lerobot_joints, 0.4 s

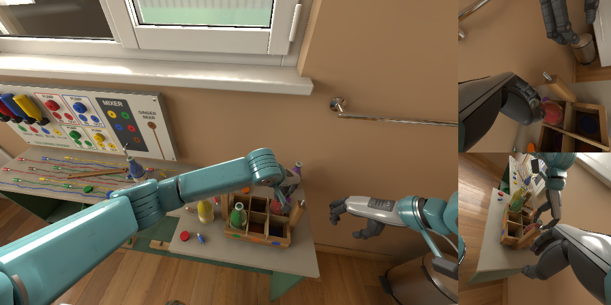R joints 10 71 -16 130 75 -58 -10, 360 -261 192, 0 0 -100, 62 78 0, 35, tips 15 22 124, 21 72 125, 4 72 125. L joints 57 3 -69 88 33 -70 27, 456 -115 155, 2 0 -100, -68 74 -2, 18, tips 16 -29 124, 21 -62 126, 4 -62 125. Torso joints 379. Base. Camera 127 12 639, 72 10 -69, 14 -99 0
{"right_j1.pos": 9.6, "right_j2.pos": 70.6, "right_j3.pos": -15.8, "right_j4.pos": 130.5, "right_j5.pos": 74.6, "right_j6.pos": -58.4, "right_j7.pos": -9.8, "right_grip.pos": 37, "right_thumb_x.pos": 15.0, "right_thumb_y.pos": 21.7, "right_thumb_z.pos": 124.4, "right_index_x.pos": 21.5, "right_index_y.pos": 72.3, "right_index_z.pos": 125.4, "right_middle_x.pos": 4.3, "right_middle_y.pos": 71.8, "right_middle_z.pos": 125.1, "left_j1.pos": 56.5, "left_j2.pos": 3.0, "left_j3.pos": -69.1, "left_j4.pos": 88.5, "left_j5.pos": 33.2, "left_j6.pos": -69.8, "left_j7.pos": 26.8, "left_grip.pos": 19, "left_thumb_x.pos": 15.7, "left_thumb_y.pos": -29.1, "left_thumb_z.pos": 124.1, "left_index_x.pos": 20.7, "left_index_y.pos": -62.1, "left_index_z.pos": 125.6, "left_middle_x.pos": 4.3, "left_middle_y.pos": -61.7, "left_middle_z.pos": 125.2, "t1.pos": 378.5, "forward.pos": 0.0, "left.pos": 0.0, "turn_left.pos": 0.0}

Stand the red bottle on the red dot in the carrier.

{"right_j1.pos": 9.5, "right_j2.pos": 70.6, "right_j3.pos": -15.8, "right_j4.pos": 130.5, "right_j5.pos": 74.6, "right_j6.pos": -58.4, "right_j7.pos": -9.8, "right_grip.pos": 37, "right_thumb_x.pos": 15.5, "right_thumb_y.pos": 21.1, "right_thumb_z.pos": 124.3, "right_index_x.pos": 21.4, "right_index_y.pos": 72.9, "right_index_z.pos": 125.6, "right_middle_x.pos": 4.1, "right_middle_y.pos": 72.1, "right_middle_z.pos": 125.1, "left_j1.pos": 56.4, "left_j2.pos": 2.9, "left_j3.pos": -69.1, "left_j4.pos": 88.1, "left_j5.pos": 33.1, "left_j6.pos": -69.4, "left_j7.pos": 26.6, "left_grip.pos": 3, "left_thumb_x.pos": 15.7, "left_thumb_y.pos": -45.0, "left_thumb_z.pos": 119.1, "left_index_x.pos": 20.4, "left_index_y.pos": -50.3, "left_index_z.pos": 121.7, "left_middle_x.pos": 4.3, "left_middle_y.pos": -57.3, "left_middle_z.pos": 123.4, "t1.pos": 378.6, "forward.pos": 0.0, "left.pos": 0.2, "turn_left.pos": 0.0}
